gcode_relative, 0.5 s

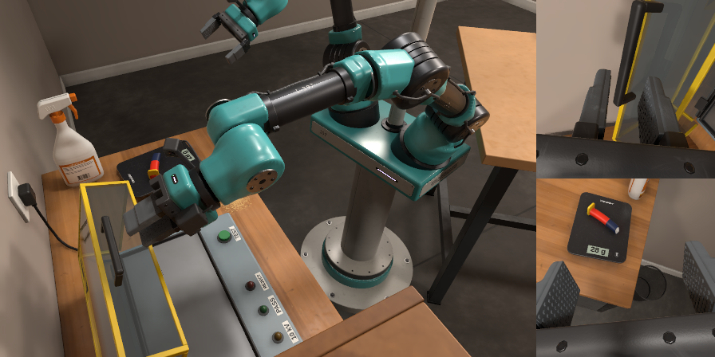R 494 -272 1185, 87 -10 -49, 12 -91 39, 94. L 945 194 1206, 89 -26 -36, -36 7 -93, 28. Camera 1032 600 1659, -45 -56 -69, -77 63 -1

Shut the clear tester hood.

T2 G91 G1 X22.9 Y-7.7 Z-7.6
